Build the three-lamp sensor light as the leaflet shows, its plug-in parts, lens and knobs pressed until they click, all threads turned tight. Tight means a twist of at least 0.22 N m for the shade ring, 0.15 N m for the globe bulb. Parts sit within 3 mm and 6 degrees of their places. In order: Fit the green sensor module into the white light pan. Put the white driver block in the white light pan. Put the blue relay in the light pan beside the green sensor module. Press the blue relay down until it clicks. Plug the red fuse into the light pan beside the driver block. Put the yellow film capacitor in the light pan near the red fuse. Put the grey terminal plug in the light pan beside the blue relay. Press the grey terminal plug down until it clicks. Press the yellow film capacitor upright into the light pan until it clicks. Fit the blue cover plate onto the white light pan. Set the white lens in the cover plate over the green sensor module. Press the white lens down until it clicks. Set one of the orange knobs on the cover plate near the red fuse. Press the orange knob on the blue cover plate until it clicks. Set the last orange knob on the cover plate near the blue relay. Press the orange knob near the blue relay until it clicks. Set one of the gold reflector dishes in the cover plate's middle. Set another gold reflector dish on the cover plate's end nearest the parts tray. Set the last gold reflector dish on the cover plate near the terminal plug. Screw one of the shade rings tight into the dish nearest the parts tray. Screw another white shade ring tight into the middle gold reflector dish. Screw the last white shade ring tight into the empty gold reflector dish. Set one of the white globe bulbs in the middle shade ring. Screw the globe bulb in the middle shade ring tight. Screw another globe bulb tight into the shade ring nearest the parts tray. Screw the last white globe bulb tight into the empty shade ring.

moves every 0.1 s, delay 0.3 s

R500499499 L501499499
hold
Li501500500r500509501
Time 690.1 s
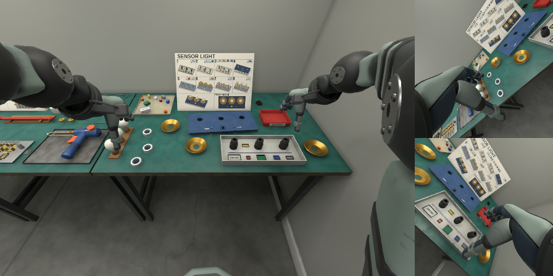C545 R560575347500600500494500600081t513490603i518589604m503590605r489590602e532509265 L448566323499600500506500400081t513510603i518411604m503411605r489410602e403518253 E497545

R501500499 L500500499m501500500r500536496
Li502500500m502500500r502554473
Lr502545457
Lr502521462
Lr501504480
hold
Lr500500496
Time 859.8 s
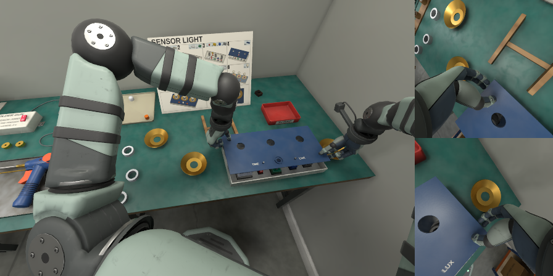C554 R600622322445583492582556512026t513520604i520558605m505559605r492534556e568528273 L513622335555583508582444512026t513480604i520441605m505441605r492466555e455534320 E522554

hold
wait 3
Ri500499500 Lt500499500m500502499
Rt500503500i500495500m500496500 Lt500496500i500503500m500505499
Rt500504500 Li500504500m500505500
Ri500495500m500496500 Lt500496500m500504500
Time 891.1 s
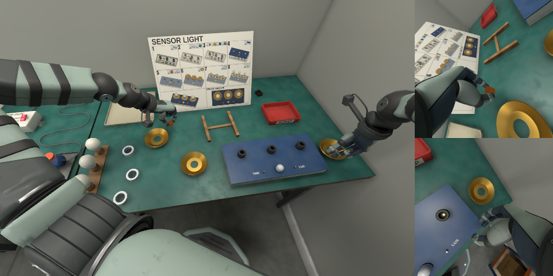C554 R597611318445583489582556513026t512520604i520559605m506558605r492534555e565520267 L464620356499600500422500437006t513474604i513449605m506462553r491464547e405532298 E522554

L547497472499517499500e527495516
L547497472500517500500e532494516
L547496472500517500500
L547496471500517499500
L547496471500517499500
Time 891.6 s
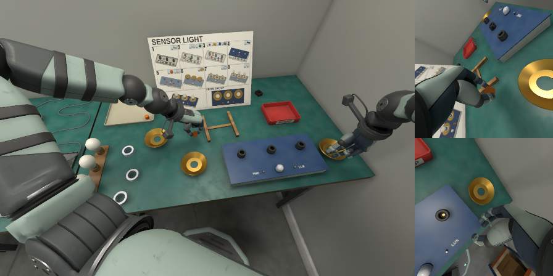C554 R597611318445583489582556513026t512520604i520559605m506558605r492534555e565520267 L489618341500600500406500465006t513474604i513449605m506462553r491464547e417527305 E522554

L546496472500516500500
L546496472500516500500
L547496472500517499500
L547496472500517499500
L546497472500517500500
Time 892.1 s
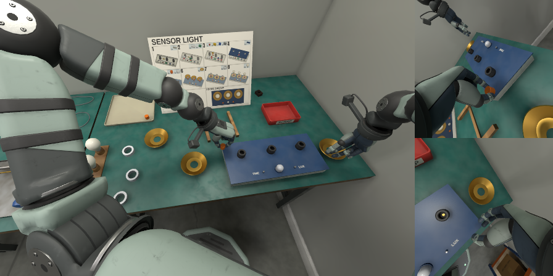C554 R597611318445583489582556513026t512520604i520559605m506558605r492534555e565520267 L514617327499600501400499495006t513474604i513449605m506462553r491464547e437524311 E522554

L543498473500516500500
L538501476500515499500t503486496
L524510485500511499500
L511517493500508499500
L502513498
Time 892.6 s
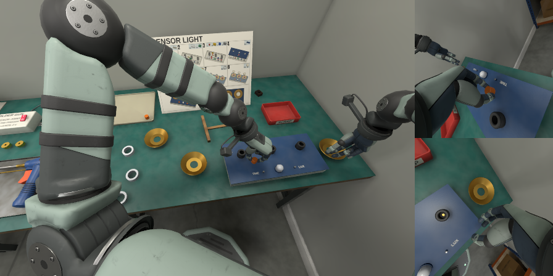C554 R597611318445583489582556513026t512520604i520559605m506558605r492534555e564520267 L538616312499600500403499526006t513474604i513448605m506462553r491464547e459524312 E522554

hold
L498500499500500500500
hold
hold
L499502500501500499500
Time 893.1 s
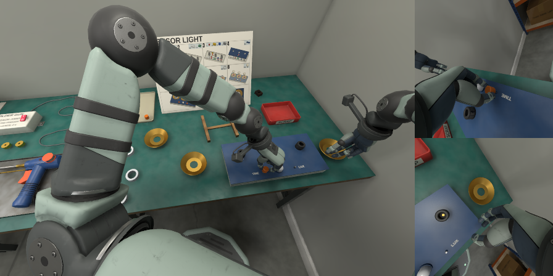C554 R597612317445583489581556513026t512520604i520559605m506558605r492534555e564520267 L545621308500600500407500537005t514473604i513448605m506462553r491464547e468528313 E522554

L499504500t500487495
L499504499
L499503499
L499503499
L499503499
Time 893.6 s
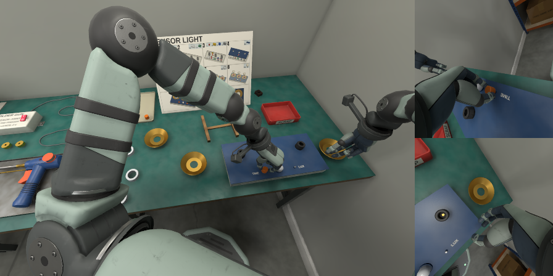C554 R597611318445583489581556513026t512520604i520559605m506558605r492534555e564520267 L544622309501600501407500537005t514473604i513448605m506462553r491464547e468529314 E522554

L500504499
L500504499
L499503499
hold
hold
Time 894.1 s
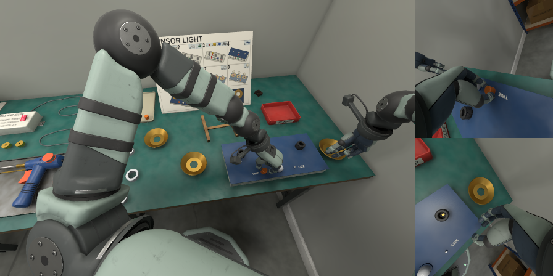C554 R597611318445583489581556513026t512520604i520559605m506558605r492534555e564520267 L545624309501600501407500538005t513473604i513448605m506462553r491464547e469530315 E522554

hold
Lt501494498i501507498
Lt500501500i500501500
Li500499500
hold
Lt500501500i500499500
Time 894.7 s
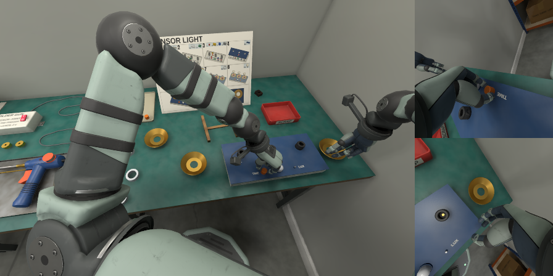C554 R597611318445583489581556513026t512520604i520559605m506558605r492534555e564520267 L545625308501600501407500537006t513473604i513448605m506462553r491464547e469530315 E522554

Li500499500
Lt500504500i500496500
hold
Lm500501503r500501503
Lm500501506r501502505
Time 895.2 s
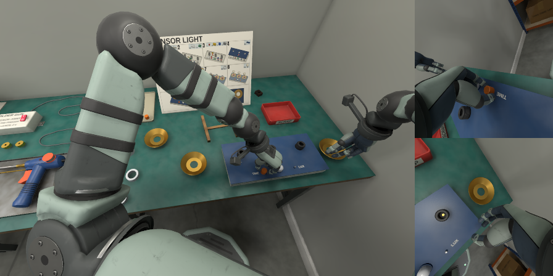C554 R597611318445583489581556513026t512520604i520559605m506558605r492534555e564520267 L544625308501600501407500537009t513475604i513446606m506462553r491464547e469530315 E522554

Lm500502506r501502506
L500498499t500501501m500500505r500501505
Lm500500504r500500504
L499497500m500500502
L500493499m500500502r500500501
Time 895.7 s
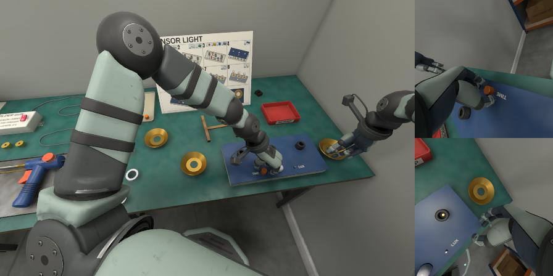C554 R597611318445583489581556513026t512520604i520559605m506558605r492534555e564520267 L544625308501600501407500537013t513479604i513442606m506463557r491465550e469530315 E522554

L502486498
L507487495e501498498
L512495494499500501500
L512504494
L507508497
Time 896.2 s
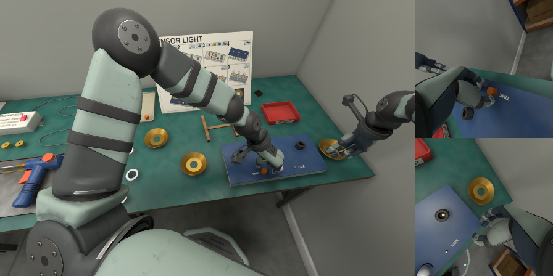C554 R597611318445583489581556513026t512520604i520559605m506558605r492534555e564520267 L545622308501600501407500537014t513480605i513442606m506464562r492466555e468528313 E522554

L501509498
L499513499t499497499
L499515500t499495499
L498517500t499494499
L498518500t499493500
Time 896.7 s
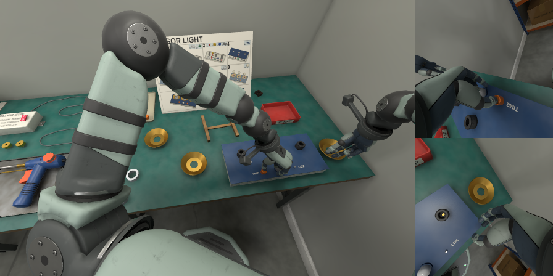C554 R597611318445583489582556513026t512520604i520559605m506558605r492534555e565520268 L550621307500600500407500537018t513483605i513442606m506464562r491466555e472530314 E522554

hold
L498512500t499492500
L498502500t499491500
L499498499
L500497499t499493500
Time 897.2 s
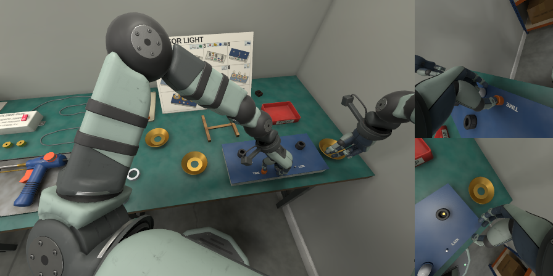C554 R598611318445583489582556513026t512520604i520559605m506558605r492534555e565521269 L550622307499600501407499537018t513483604i513442606m506464562r491466555e474530314 E522554

hold
L498498498t500502500
Lt500505500
L495494502500498500500t500506500i499499500
L489485506500495500500i499498500
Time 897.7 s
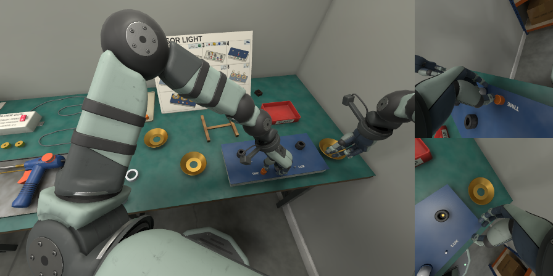C554 R597611318445583489581556513026t512520604i520559605m506558605r492534555e564520267 L549621306499600500407499537009t512474604i513442606m506464562r491466555e471529313 E522554

L478483513500492500500
L463491521500490500500
L453499526500489500500
L451501528500489500500
L451502529500488500500
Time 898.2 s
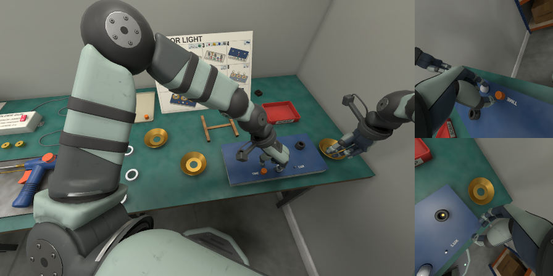C554 R597611318445582489581557513026t512520604i520559605m506558605r492534555e564520267 L545616309500600500405500531015t512480604i512441606m506464562r491466555e465526312 E522554

L452502528500488500500e456504501
L451503528500489500500
L452503527500489501500
L452504528501488501500
L453504528501488500500
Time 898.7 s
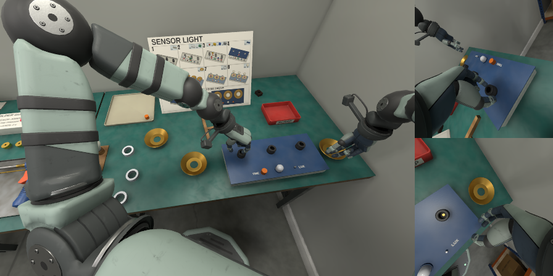C554 R597611318445583489581556513026t512520604i520559605m506558605r492534555e564520267 L523617322500600500401500513016t512480604i512440606m506464562r491466555e442524313 E522554

L452504527500489500500
L452504528500489501500
L452504528500488501500
L453504527500488501500e473512491
L452504527500488500500
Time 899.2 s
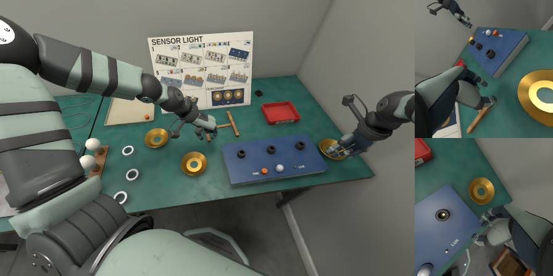C554 R597612318445583489581556513026t512520604i520559605m506558605r492534555e565520267 L495619339501600500401500490016t512480604i512440606m506464562r491466555e422528309 E522554

L452504527501489500500
L452504528501489501500
L453504528500488501500
L453504527500488501500
L453504527500488500500
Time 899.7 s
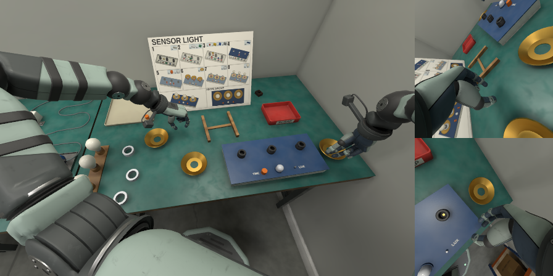C554 R597611318445583489582556513026t512520604i520559605m506558605r492534555e565520267 L470621354501600500405500469016t512480604i512440606m506464562r491466555e408534303 E522554

L453503527500489500500
L455503525500489501500
L461504522501490501500
L470507516501491500500
L481507510500494500500
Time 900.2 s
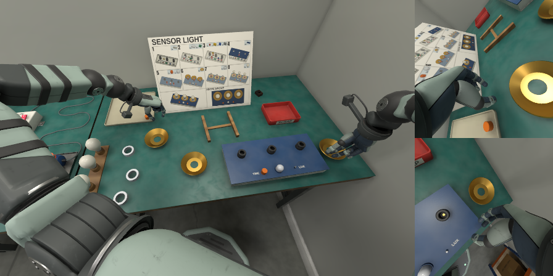C554 R597611318445583489582556513026t512520604i520559605m506558605r492534555e565520267 L445624369500600499414500449016t512480604i512440606m506464562r491466555e402539301 E522554

hold
hold
hold
hold
hold
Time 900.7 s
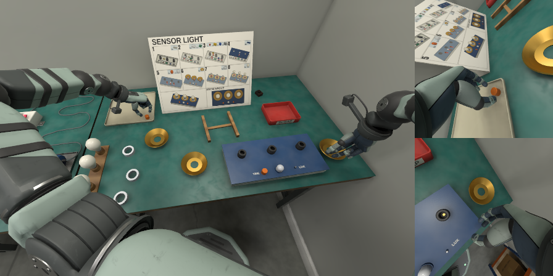C554 R598611318445583489582556513026t512520604i520559605m506558605r492534555e565520267 L431627377500600499421500439016t512480604i512440606m506464562r491466555e400544302 E522554

L500505498501500500500e498506501
L501510497e497509502
L501511497
L501509498
hold
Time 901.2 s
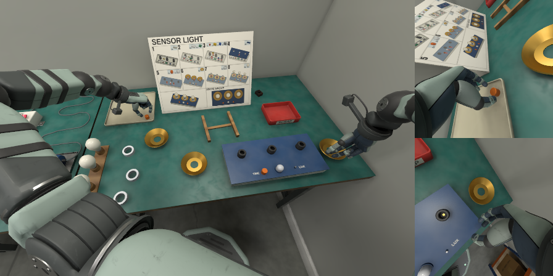C554 R597611318445583489582556513026t512520604i520559605m506558605r492534555e565520267 L431628377500600500421500439016t512480604i512440606m506464562r491466555e400544302 E522554

hold
L500499499
L500499498
Lt500498500i500504500
Lt500494500i500507500
hold
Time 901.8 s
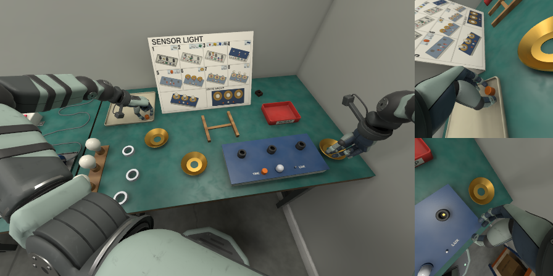C554 R597611318445583489582556513026t512520604i520559605m506558605r492534555e565520267 L431632377500600500421500439016t512480604i512440606m506464562r491466555e399547303 E522554

Li501507500
Lt500496500i501507500
Lt501500500i500503499
Lt501494498i501507497m500500499
Lt502488496i502511495m500500497r500500497
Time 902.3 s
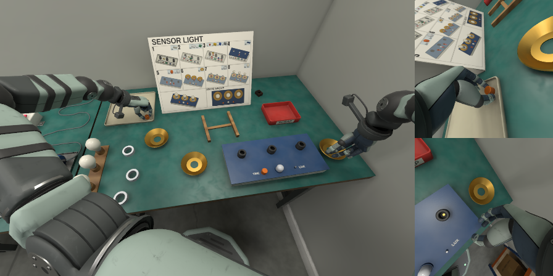C554 R597611318445583489582556513026t512520604i520559605m506558605r492534555e565520267 L431632376500600500421500439007t512475605i513447606m506464562r491466555e399547303 E522554

L501497499t501484495i502513495
L504486498m500500497
L510474497500499501500m500500497r500500498
L526471496r500500498
L541476494500499500500m500500497r500500498
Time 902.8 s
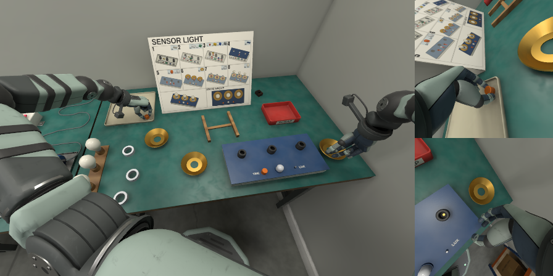C554 R597611318445583489582556513026t512520604i520559605m506558605r492534555e565520267 L431631376500600500421500439005t513474604i513450605m506463560r491466553e399546303 E522554

L549480493
L551480493m500500497r500499498
L550480493
L550480492500499499500e520487508
L550481492t502486496m500499498r500499498e522488508
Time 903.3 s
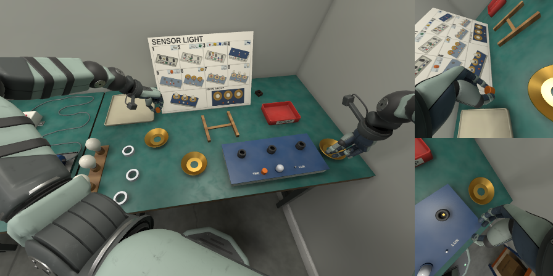C554 R597611318445583489582556513026t512520604i520559605m506558605r492534555e565520267 L449619374499600500422500438005t512474604i513450605m506463556r491466550e404538302 E522554

L549481493e526487509
L545483494e527488508
L538485494e523490506
L522491495e515495504
L508496498e506499502
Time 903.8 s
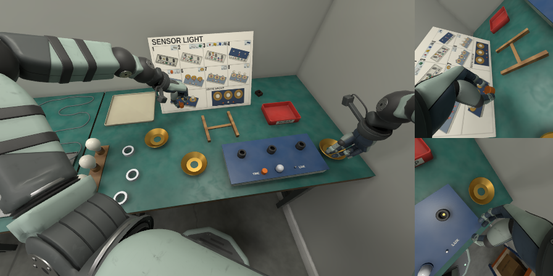C554 R597611318445583489582556513026t512520604i520559605m506558605r492534555e565520267 L475609371500600500422500437005t513474604i513450605m506462553r491464547e415530306 E522554

L500499499e502501502
Le501501502
hold
hold
B499497503
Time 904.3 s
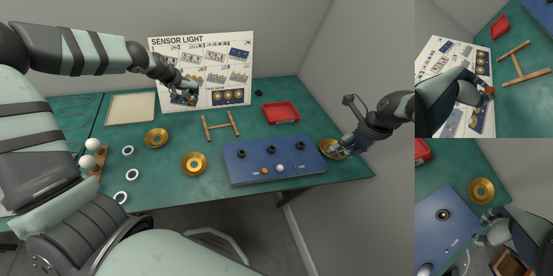C554 R597611318445583489582556513026t512520604i520559605m506558605r492534555e565520267 L483606370500600500423500437005t513474604i513450605m506462553r491464547e422527307 E522554

B498486511
B496471523
L503498497501499501500 B494458533
L505497496 B492447541
B492441546
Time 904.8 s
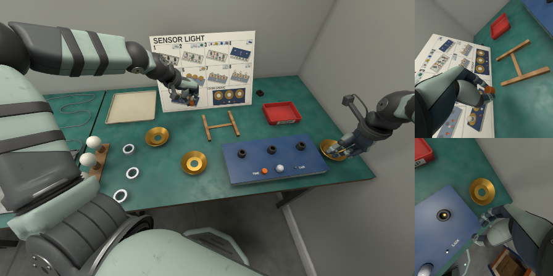C554 R598611317445583489582556513026t512520604i520559605m506558605r492534555e565520266 L483607370500600500423500437005t513474604i513450605m506462553r491464547e422527307 E522554

B492440548
B493443546
B494450540
B495461531
B496474521
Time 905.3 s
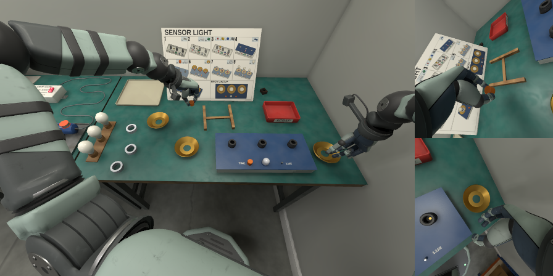C554 R597611318445583489581556513026t512520604i520559605m506558605r492534555e563520268 L482606371499600501423500436005t513474604i513450605m506462553r491464547e420526310 E522554

hold
hold
hold
hold
hold
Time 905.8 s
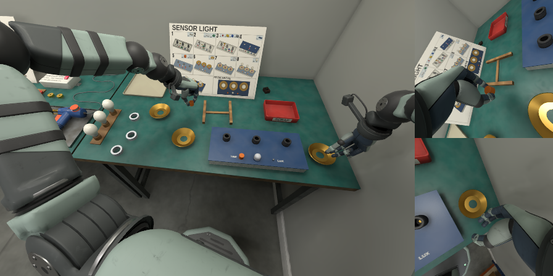C554 R597612318444582489581557513026t512520604i520559605m506558605r492534555e563520268 L482606371499600501423500436005t513474604i513450605m506462553r491464547e420527308 E522554

hold
hold
hold
hold
L513501490
